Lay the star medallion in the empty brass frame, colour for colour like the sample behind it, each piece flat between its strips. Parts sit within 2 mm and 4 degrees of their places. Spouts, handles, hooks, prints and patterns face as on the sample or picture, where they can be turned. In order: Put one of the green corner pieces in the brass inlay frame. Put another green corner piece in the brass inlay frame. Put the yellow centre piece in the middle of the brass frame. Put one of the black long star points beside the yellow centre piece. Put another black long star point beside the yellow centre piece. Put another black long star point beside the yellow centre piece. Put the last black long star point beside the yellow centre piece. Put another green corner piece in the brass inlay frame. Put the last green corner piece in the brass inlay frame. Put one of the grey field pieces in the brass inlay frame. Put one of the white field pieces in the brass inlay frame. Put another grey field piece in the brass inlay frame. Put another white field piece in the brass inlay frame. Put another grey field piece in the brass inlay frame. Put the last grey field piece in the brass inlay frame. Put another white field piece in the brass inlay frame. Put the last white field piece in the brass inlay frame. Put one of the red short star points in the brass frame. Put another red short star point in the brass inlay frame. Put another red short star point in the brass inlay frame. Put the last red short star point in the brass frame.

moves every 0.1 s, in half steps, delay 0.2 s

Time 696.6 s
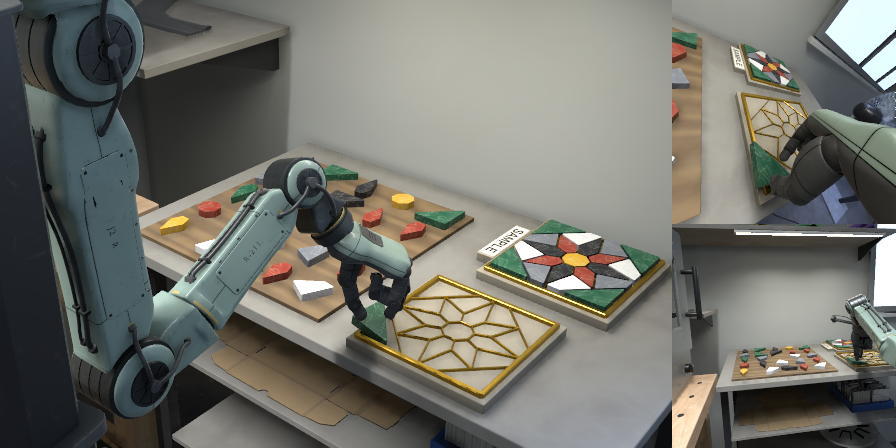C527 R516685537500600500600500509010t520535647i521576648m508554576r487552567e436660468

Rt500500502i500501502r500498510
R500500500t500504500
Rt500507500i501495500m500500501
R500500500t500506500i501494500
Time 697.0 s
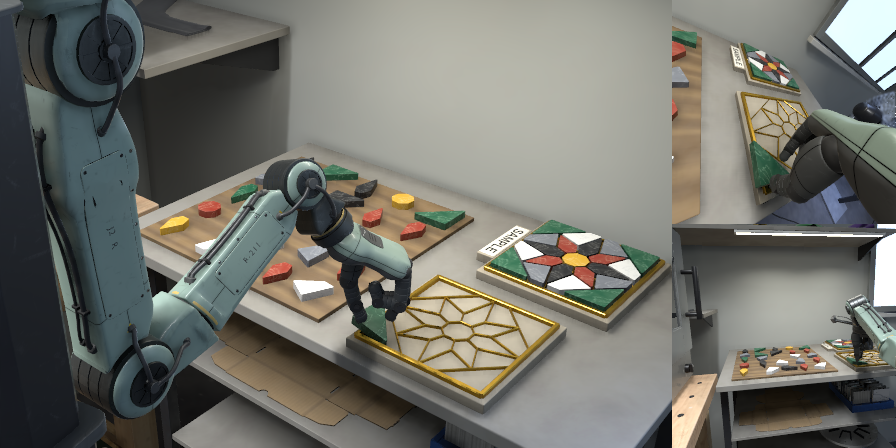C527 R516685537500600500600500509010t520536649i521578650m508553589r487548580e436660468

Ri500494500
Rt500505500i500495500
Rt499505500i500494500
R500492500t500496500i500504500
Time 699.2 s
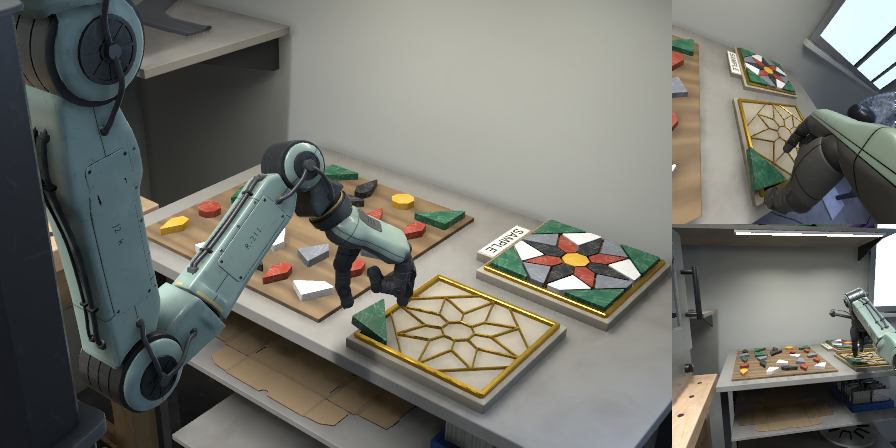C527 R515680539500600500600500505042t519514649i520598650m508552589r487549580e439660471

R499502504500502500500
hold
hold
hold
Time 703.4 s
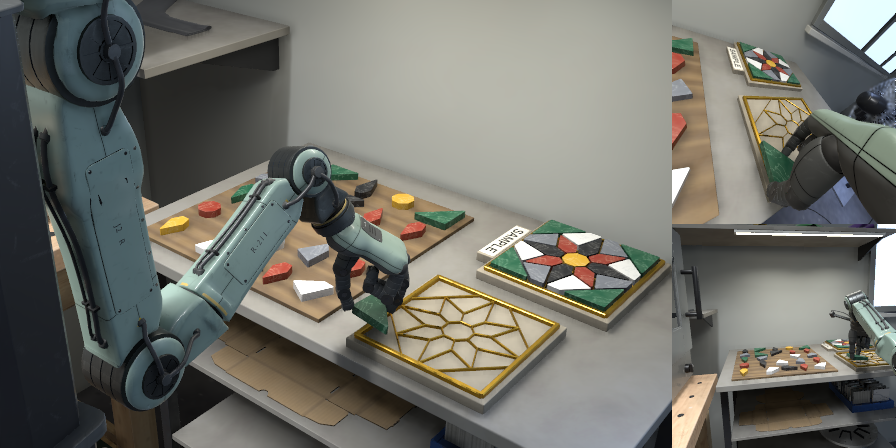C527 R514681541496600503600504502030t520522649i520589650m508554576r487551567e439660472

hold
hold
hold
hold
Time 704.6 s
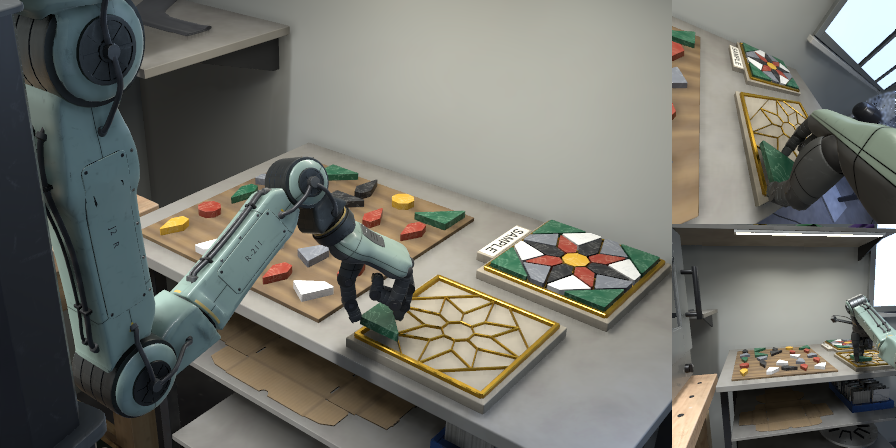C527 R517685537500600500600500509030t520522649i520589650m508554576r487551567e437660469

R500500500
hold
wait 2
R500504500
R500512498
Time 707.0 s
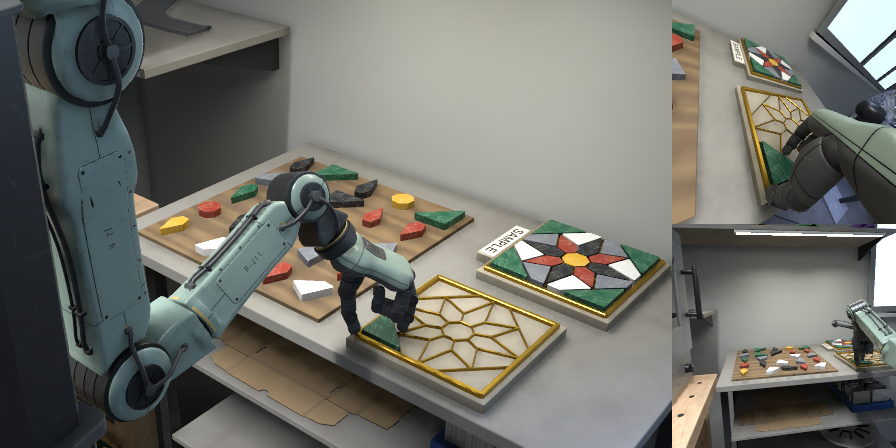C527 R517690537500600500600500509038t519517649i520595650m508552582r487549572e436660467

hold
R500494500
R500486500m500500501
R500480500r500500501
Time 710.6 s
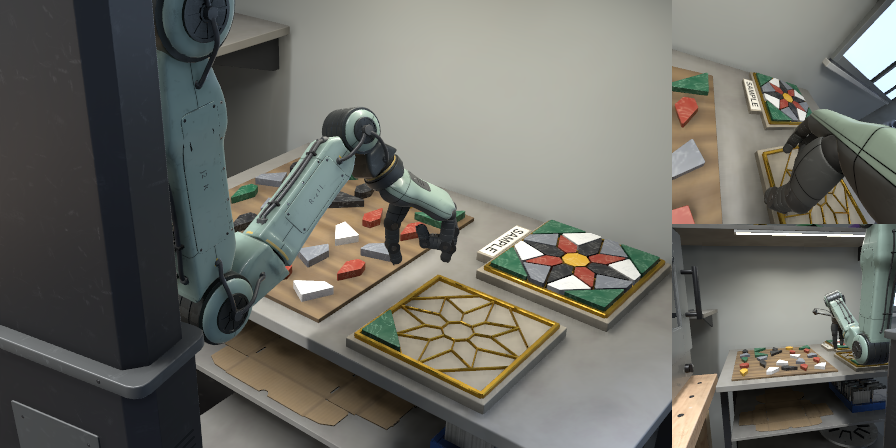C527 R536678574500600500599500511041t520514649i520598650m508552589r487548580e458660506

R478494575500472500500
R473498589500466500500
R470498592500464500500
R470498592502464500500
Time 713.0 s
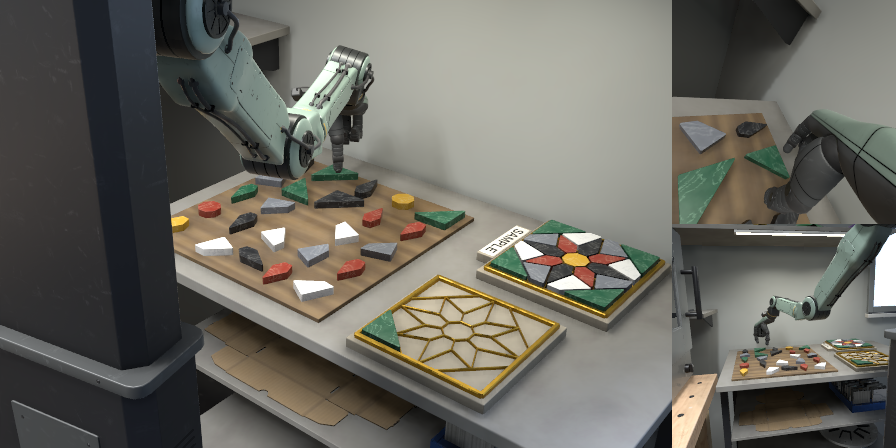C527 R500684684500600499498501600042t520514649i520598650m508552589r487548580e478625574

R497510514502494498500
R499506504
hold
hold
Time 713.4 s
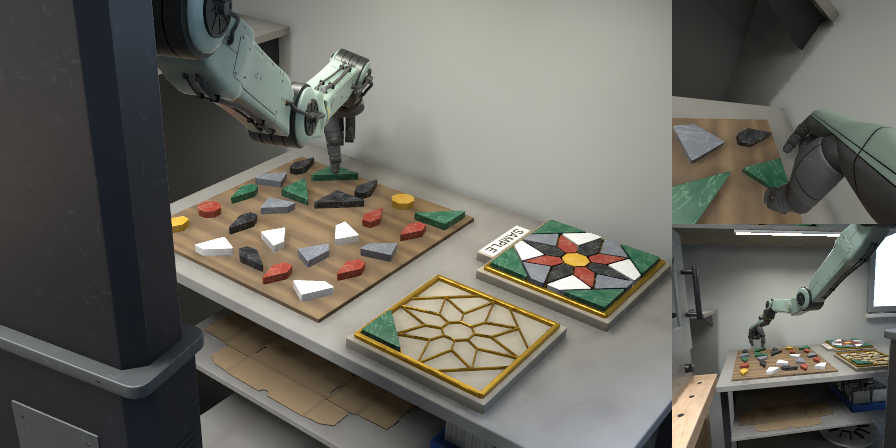C527 R499687689501600500491500600042t520514649i520598650m508552589r487548580e479619578

hold
hold
R501514504500500502500t500503500i500497500
R503526505t500505500i500495500
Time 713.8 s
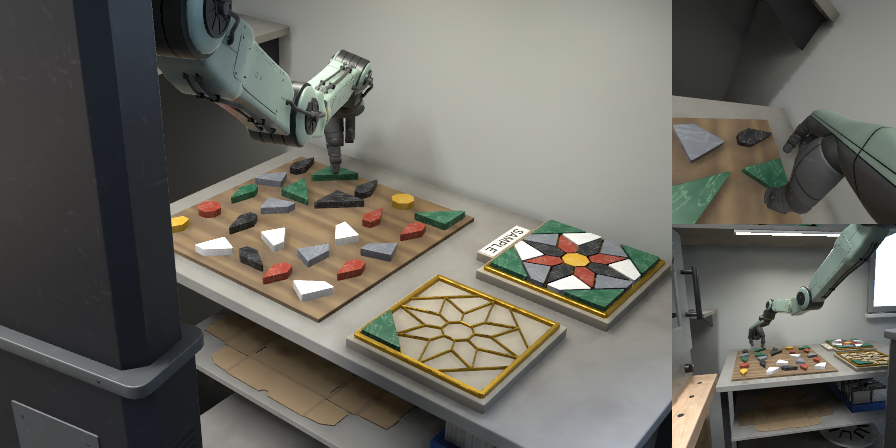C527 R499687689501600500491500600042t520514649i520598650m508552589r487548580e479620578

R502524502t500505500i500495500
R500520500t500504500i500495500
R500510502t500504500i500495500
Rt500504500i500495500
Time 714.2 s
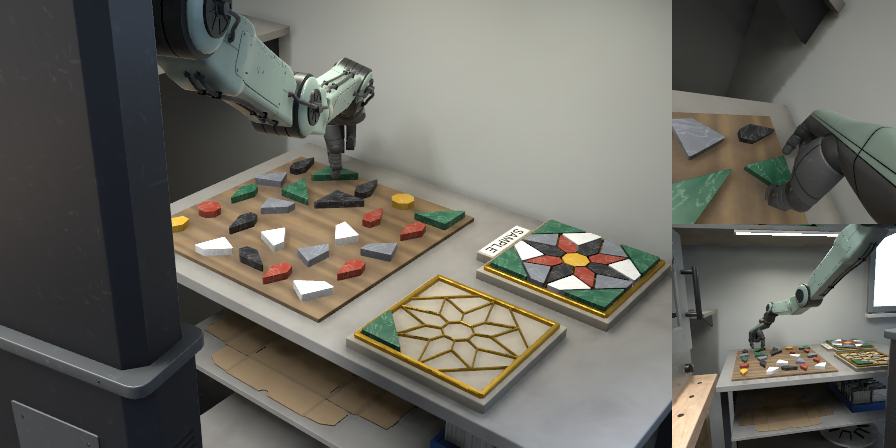C527 R499693690500600500491500600034t520519649i520593650m508552589r487548580e480616580

Rt500499500i500495500
Rt500501500i500499500
Rt500505499i500495499m500500499r500500498
Rt501511499i501492499m500500496r500500496
Ri501491499
Rt500511499i501490499m500500496r500500496
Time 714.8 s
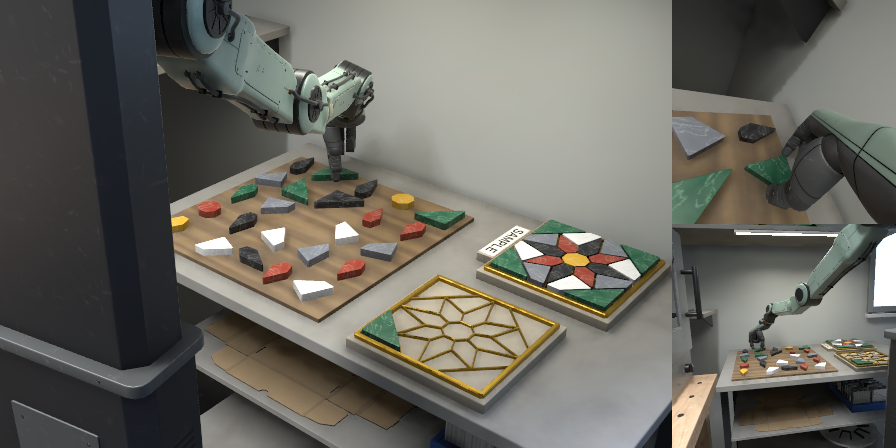C527 R499693690500600500491500600030t519521649i519589650m508552589r487548579e480616581

Ri501489498m500500496r500500497
Rm500500496r500500497
R500498500t501511498m500500496r500500497
R500486500
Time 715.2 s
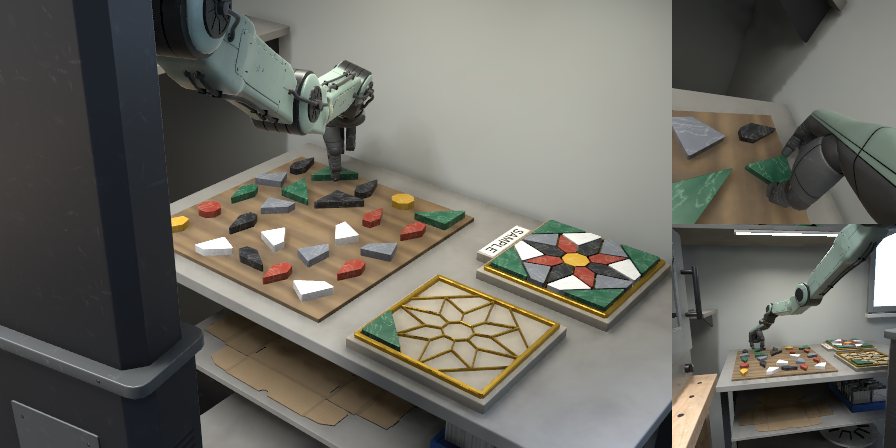C527 R499693690500600500491500600029t519522649i519588650m508552583r487548574e480616581

R500470498m500500496r500501497
R503454494500502500500
R507446487500504500500
R516454470500508500500m500501498r500501498
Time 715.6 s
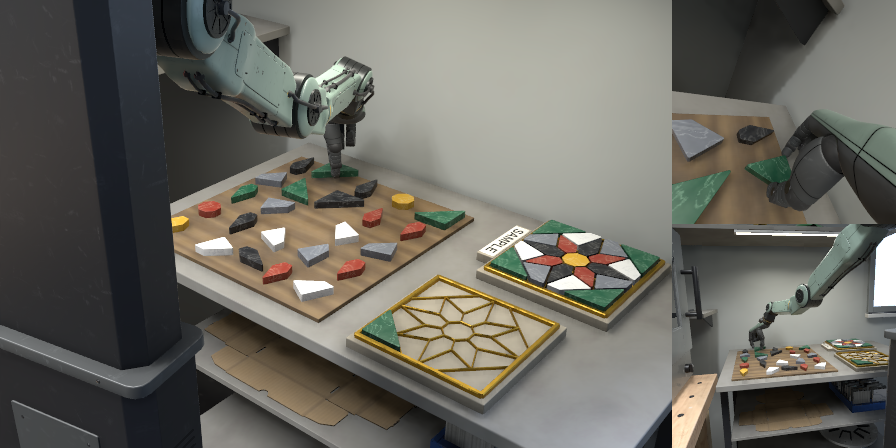C527 R499689690500600500491500600029t519522649i519588650m508552578r487549571e480619579

R523464455500514500500
R531474441500518502500
R540484426498522502500m500501499r499502499
R547494415498526500500
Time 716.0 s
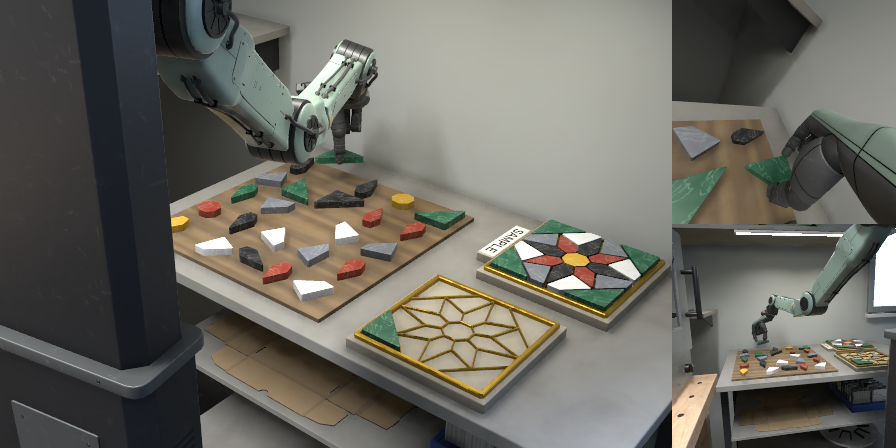C527 R503679682500600501499499600030t519522649i519588650m508553576r487550568e479630569

R550498410498528500500
R552500406498528500500
R552500408498528500500
R552502408498528500500
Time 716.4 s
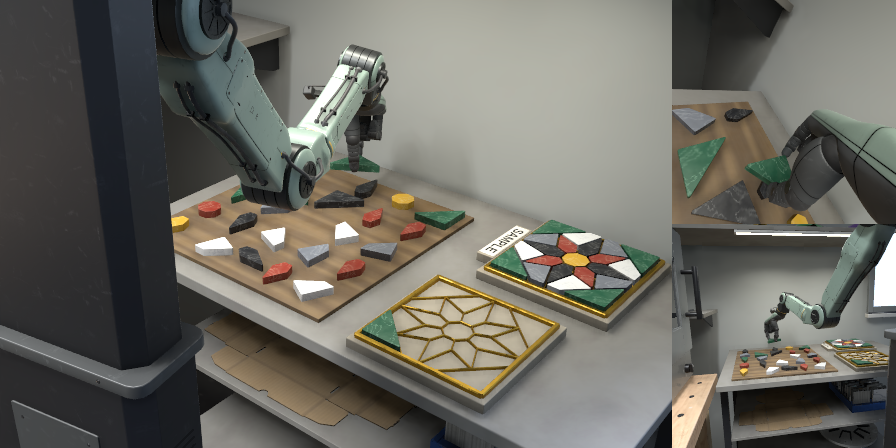C527 R513677663500600501519499598030t519522649i519588650m508554575r486552568e478642554

R552502406498528502500
R550502406498528502500
R552502406498530500500
R552502406498530500500
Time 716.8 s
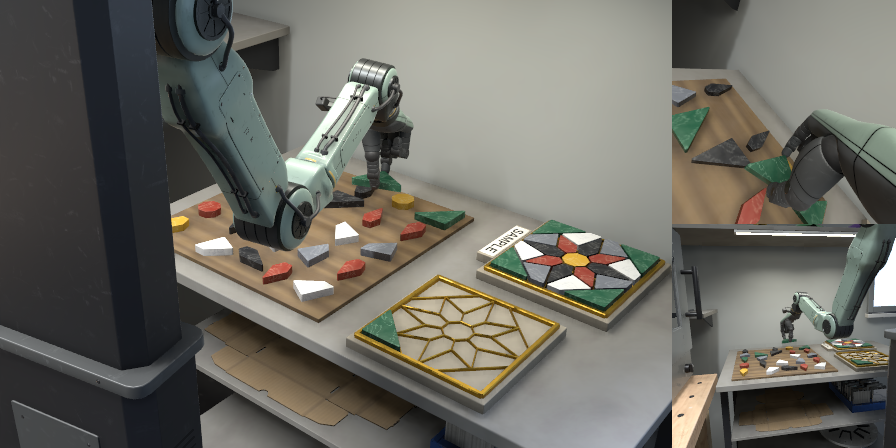C527 R525677643499600501540499592030t519522649i519588650m508554575r486552568e477649540

R552500406498528500500
R552502408498528500500
R552502408498528500500
R552502406498528500500
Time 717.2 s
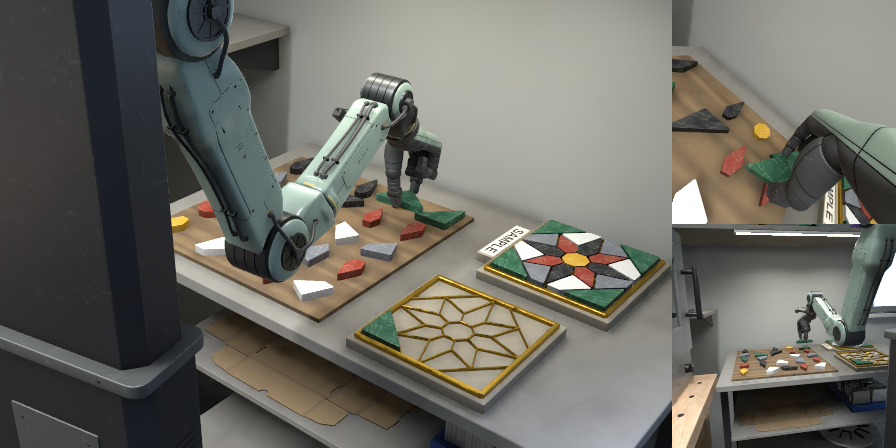C527 R537677619500600501561499579030t519522649i519588650m508554575r486552568e475654529

R550500406498530500500
R552500406498530500500
R552502408498528500500
R552502406498528500500
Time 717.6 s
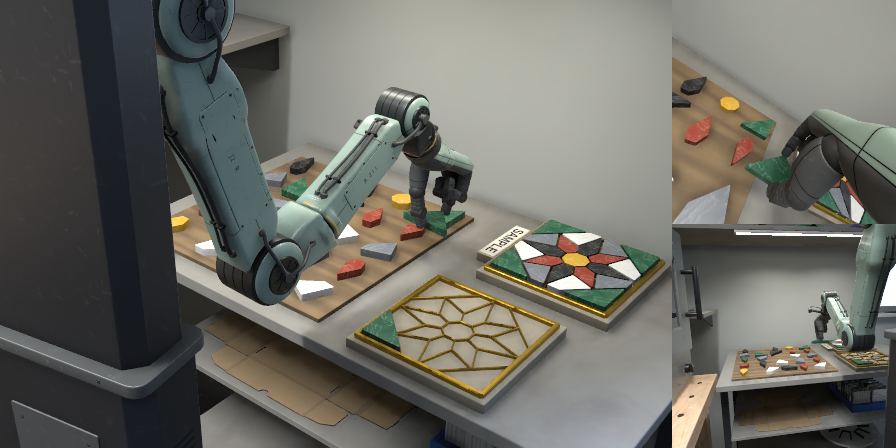C527 R547677601500600501575499566030t519522649i519588650m508554575r486552568e473656520

R552500406498528500500
R550502408498528500500
R552504408498530500500
R552506406498530500500
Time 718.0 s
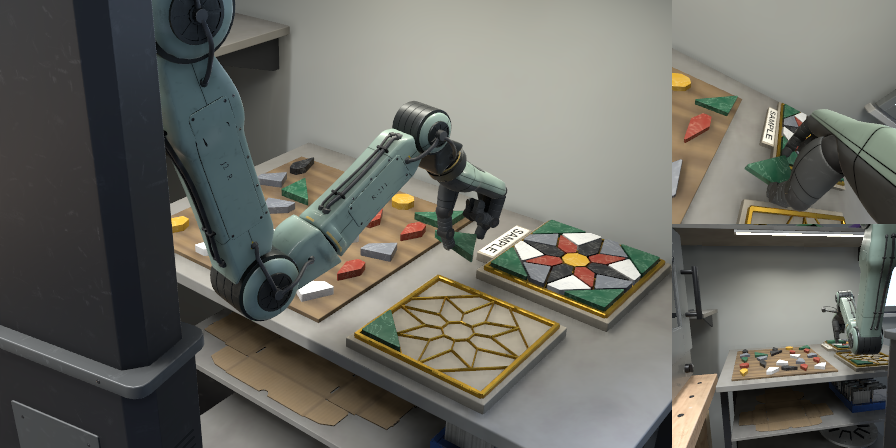C527 R558678581500600501588500548030t519522649i519588650m508554575r486552568e472657514

R552512408498528500500
R549518412498526500500
R547520415498526500500
R540520426498524500500
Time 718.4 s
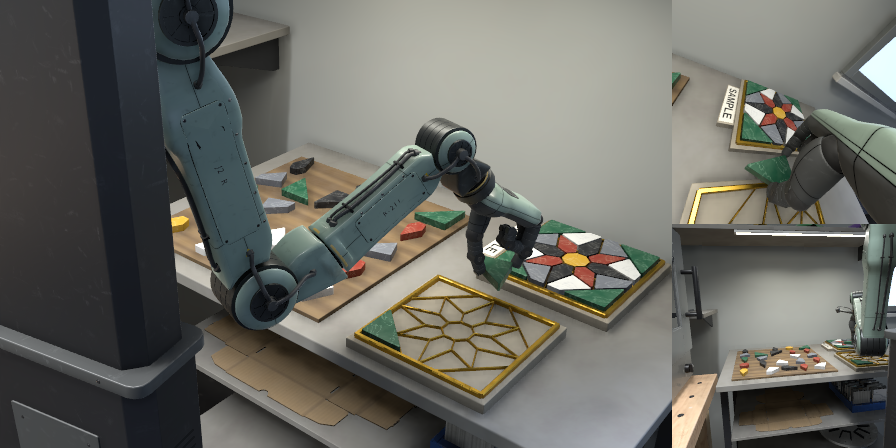C527 R571680558499600501597500526030t519522649i519588650m508554575r486552568e473658510

R531518441498518498500t500511499
R522514457498512498500
R513510474498508500500
R508506487498506500500
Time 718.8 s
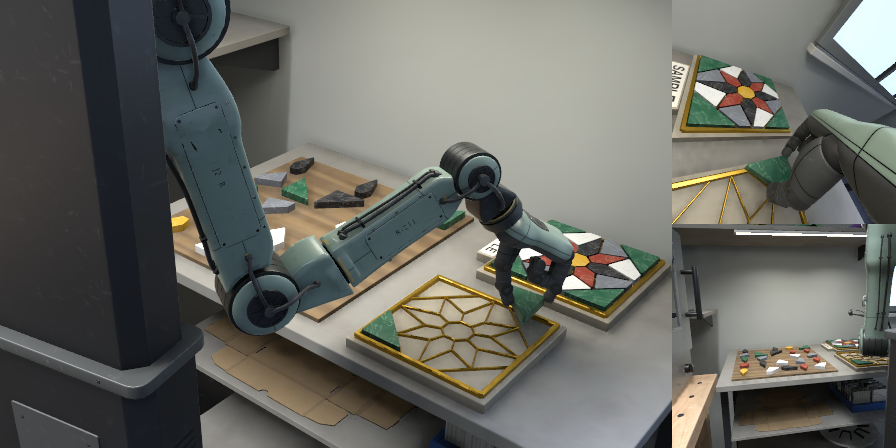C527 R578684544500600501599500512030t519522649i519588650m508554575r486552568e473658508

hold
hold
hold
R500500500
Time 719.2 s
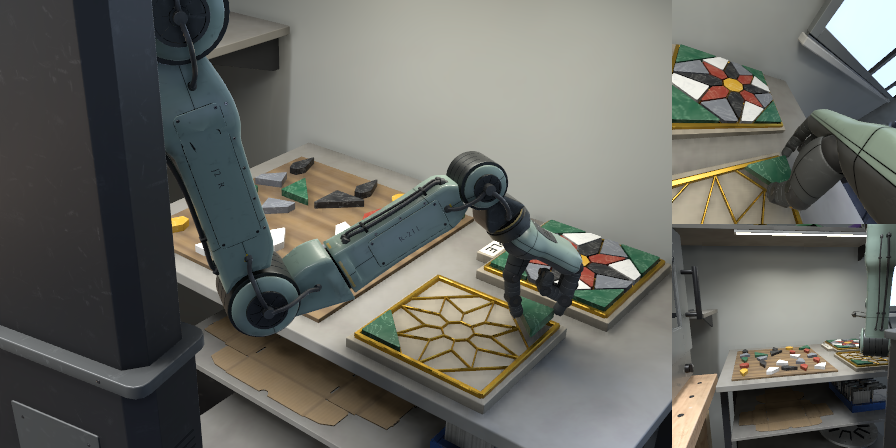C527 R580685542500600500600500509030t519522649i519588650m508554575r486552568e474658508

hold
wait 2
R500504500
R502510500
R500514500
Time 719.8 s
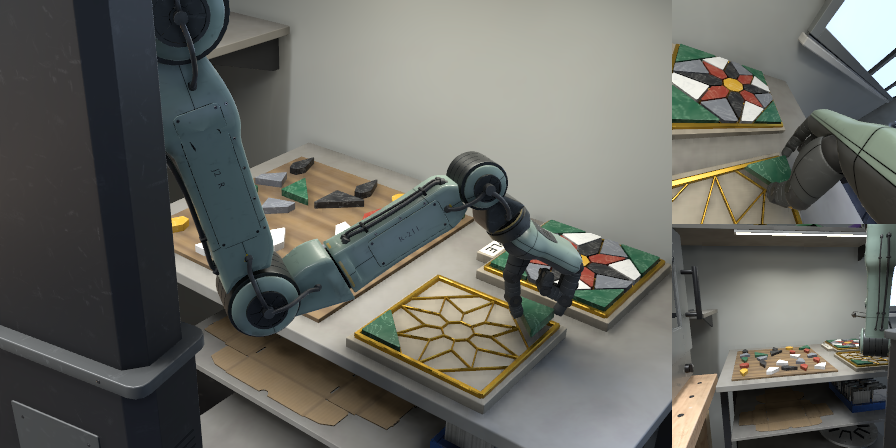C527 R580686542500600500600500509030t519522649i519588650m508554575r486552568e474658508

R500514500
R500512500
R500508500
hold
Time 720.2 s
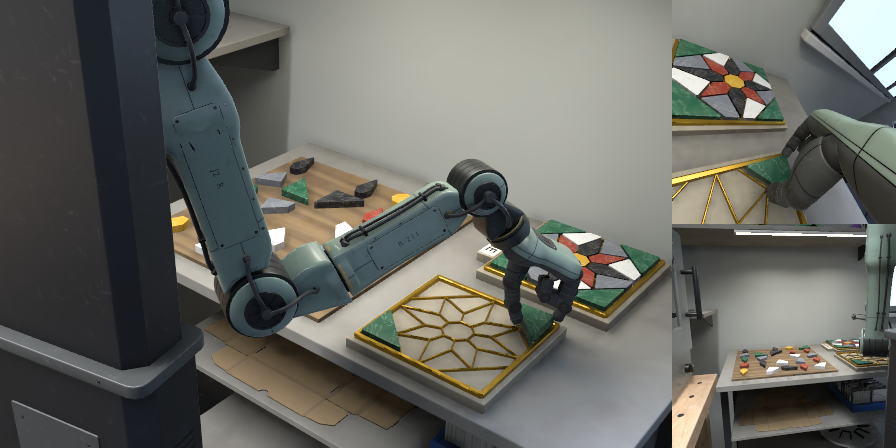C527 R580689542500600500600500509030t519522649i519588650m508554575r486552568e473658508

hold
R500500500t500508499i501493499
Rt500503500i500498500
Rt500499500i500501500
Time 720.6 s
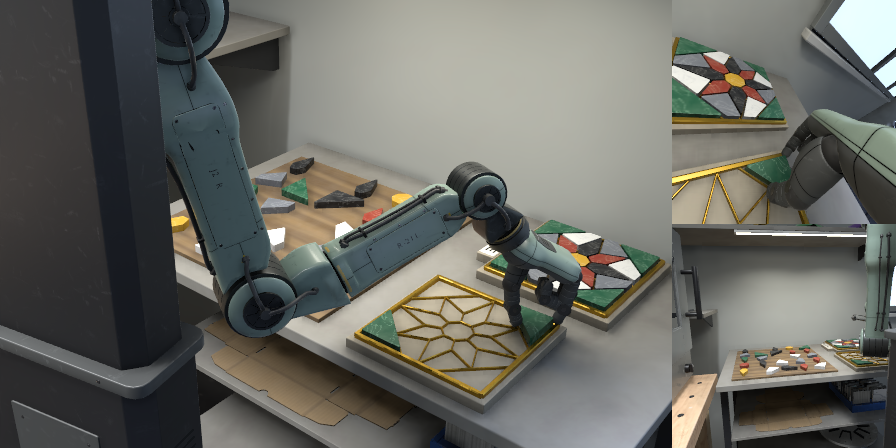C527 R580689543500600500600500509030t519521649i519588650m508554575r486552568e473658508

hold
Rt500499500i500501500
hold
Rt500497500i500504500m500500501r500500501
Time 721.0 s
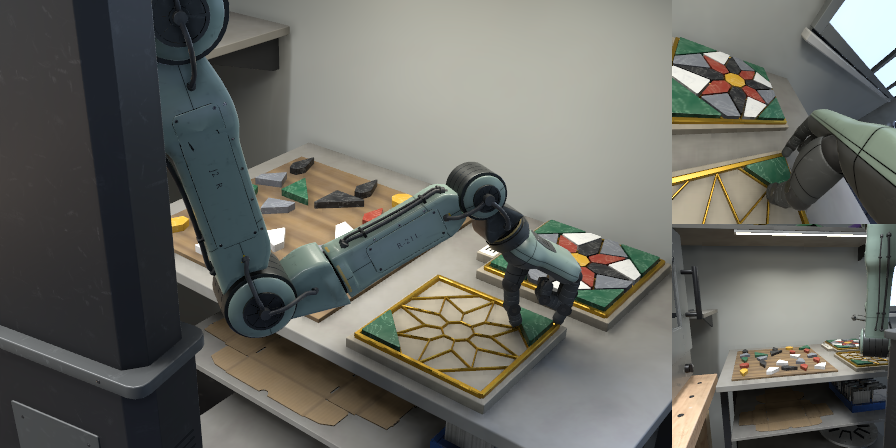C527 R580689542500600500600500509033t519520649i519589650m508554575r486552568e473658508

Ri500505500m500499506r500498505
Rm500499507r501497508
Rm500500507r501497508
Rm500500507r500499506
Rm500500506r500500504
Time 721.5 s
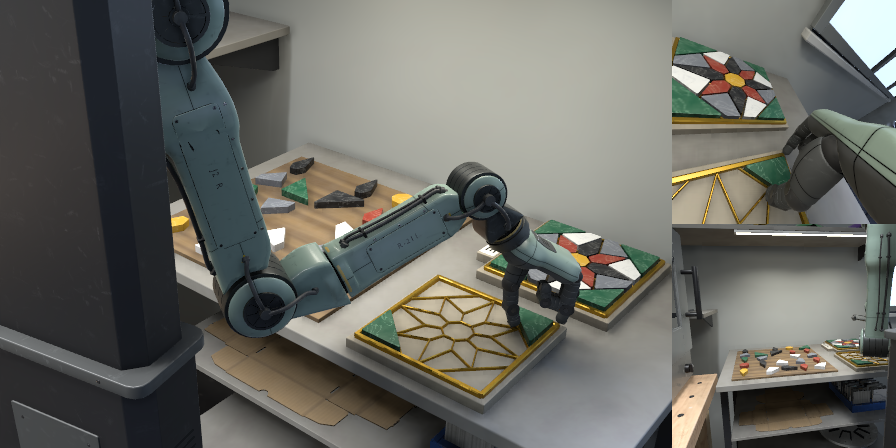C527 R580689542500600500600500509037t519518649i519594650m508553583r487548576e473658508

R500496500m500499505
R500486500r500500502
R500476502
R497464506500498500500m500500501
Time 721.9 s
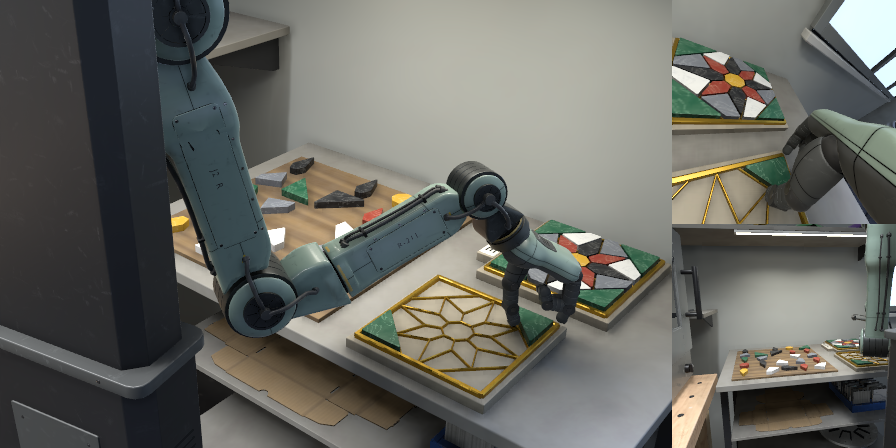C527 R580688543500600500600500509037t519517649i519594650m508552589r487549579e473658508

R493458513500494500500
R485460534500486500500
R477468557500478500500t500501500
R469478580500472500500
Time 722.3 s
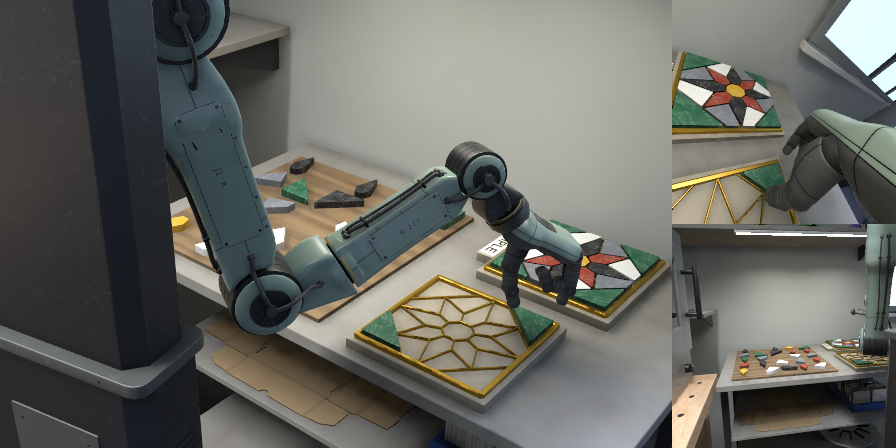C527 R578679548501600500599499517037t519517649i519594650m508552590r486549580e475657509

R462488595500466502500
R461496599500464502500
R459500598502462500500
R459500598502462500500
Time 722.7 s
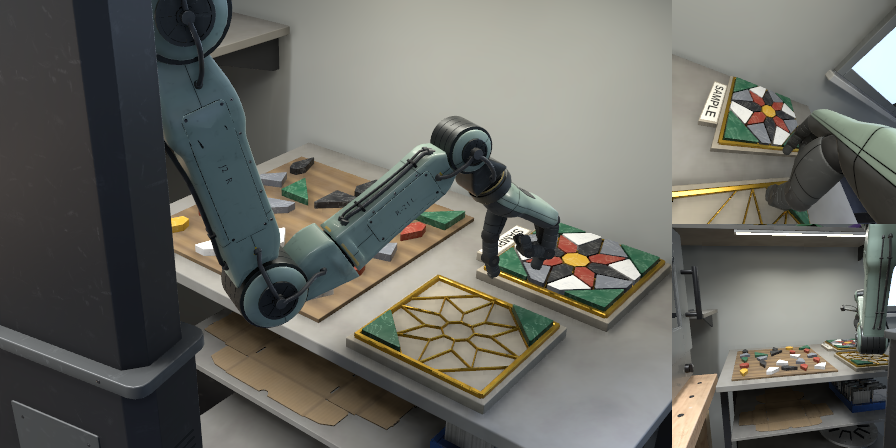C527 R569677568500600499591500541036t519518649i519594650m508552590r486549580e476657513

R459500598502462500500
R461500599502462500500
R461502599502464500500
R461500599502464500500
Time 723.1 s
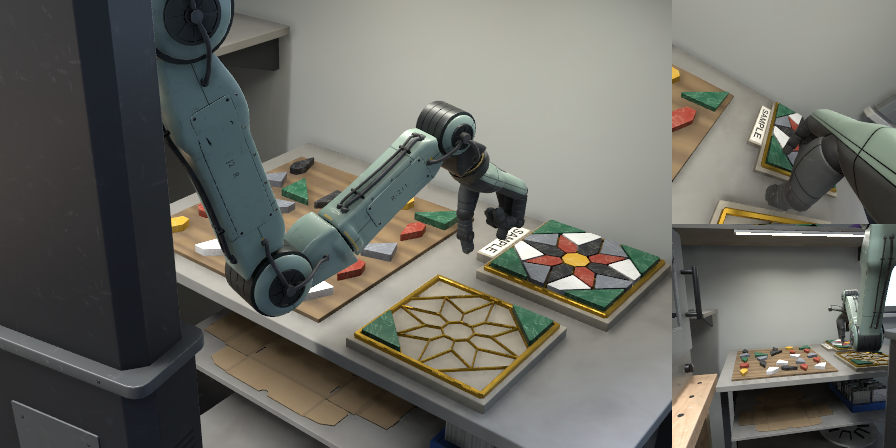C527 R560677590501600499575500566036t519518649i519594650m508552590r486549580e478655519

R459500598502462502500
R459500598502462502500
R461500599502464500500
R461502599502464500500
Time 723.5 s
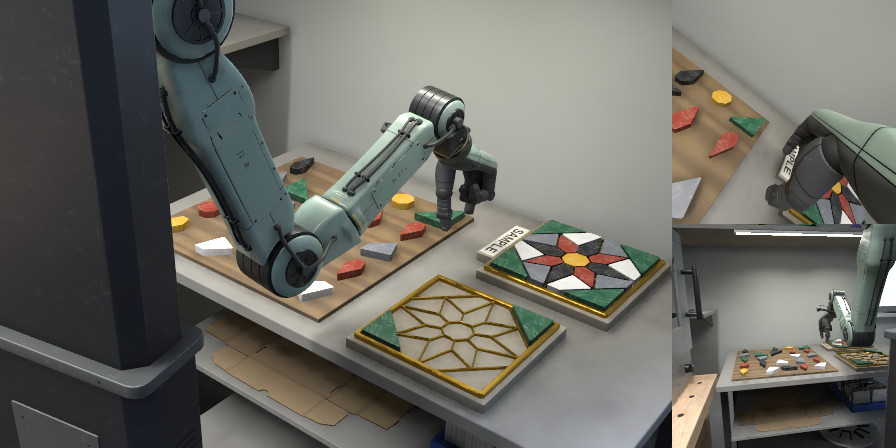C527 R552677609500600499557500582036t519518649i519594650m508552590r486549580e482652528

R461506599502462500500
R459516598502462500500
R461522597502464500500
R462528593502466500500
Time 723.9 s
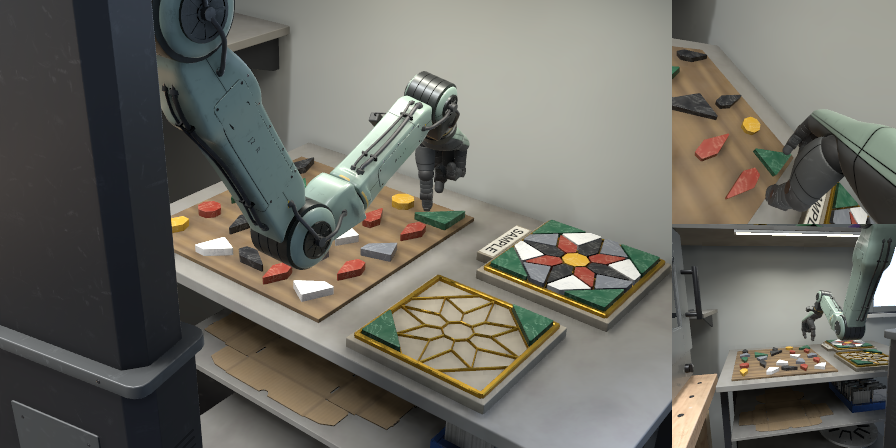C527 R542679634500600499527501596036t519518649i519594650m508552590r486549580e486647539

R466530583502468500500
R473528568502474500500
R480524553502480500500
R487520534502488500500
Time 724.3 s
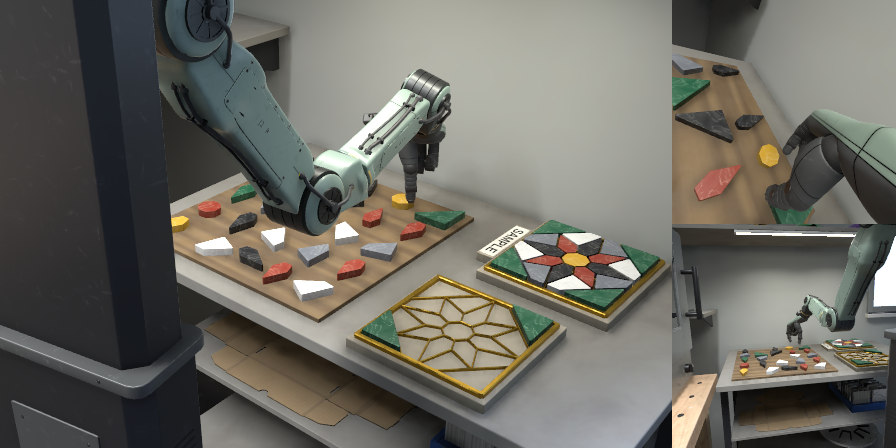C527 R535685651500600499505501600036t519518649i519594650m508552590r486549580e489640551

R492514519502494500500
hold
R502502500
hold
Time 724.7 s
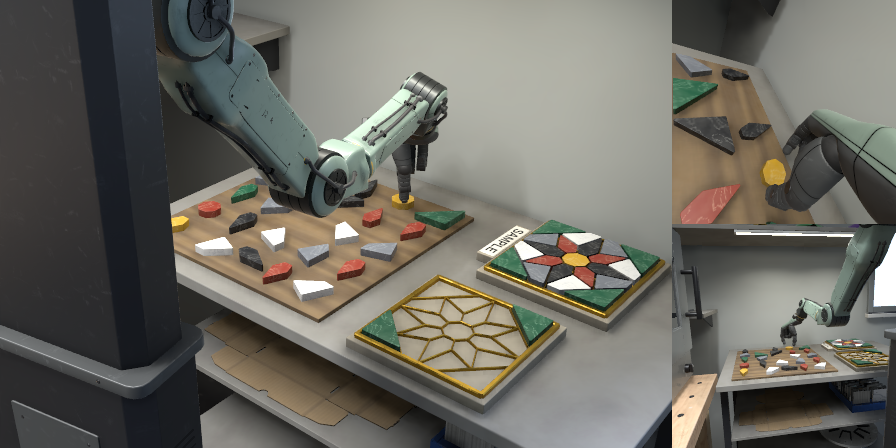C527 R534687655500600500501500600036t519518649i519594650m508552590r486549580e490637554

hold
hold
R500514500t500503500i500497500
R500526498500498500500t500505500i500495500
R500526498
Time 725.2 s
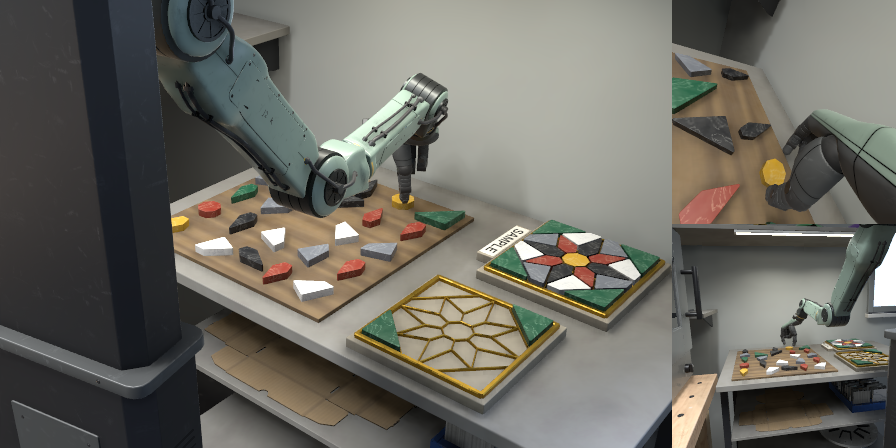C527 R534688655500600500501500600036t519518649i519594650m508552590r486549580e490637554

R500520500t500505500i500495500
R500510500t500504500i500495500
Rt500504499i500495500
R500500500t500505499i500495500
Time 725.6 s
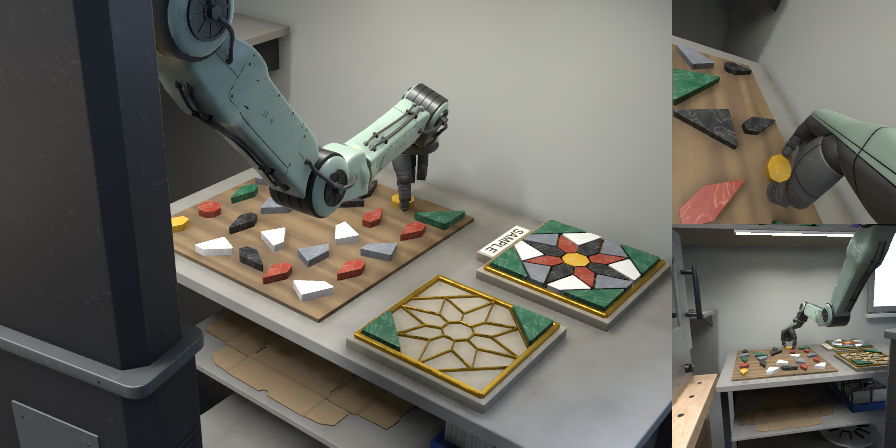C527 R534693655500600500500500600026t519524649i519588650m508552590r486549580e490637554

Rt500501500i500499500
Rt501504499i501496499m500500499r500500499
Rt501508499i501492499m500500496r500500496
Rt501511498i501490498
